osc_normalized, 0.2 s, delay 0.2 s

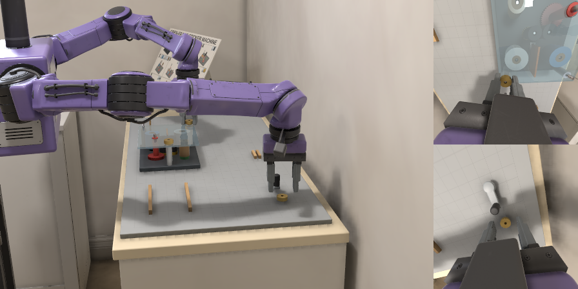R 645 -396 49, 2 10 -100, 97 -25 0, 46. L 501 40 99, 0 0 -100, -94 34 0, 24. Base. Camera 230 -1585 574, 20 93 -32, 98 -22 -2

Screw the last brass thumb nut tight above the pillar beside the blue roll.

[0.000, 0.000, 0.000, 0.000, 0.000, 0.000, 0.01, -0.005, 0.002, -0.001, -0.012, 0.004, -0.686, 0.71, 0.000, 0.000, 0.000]
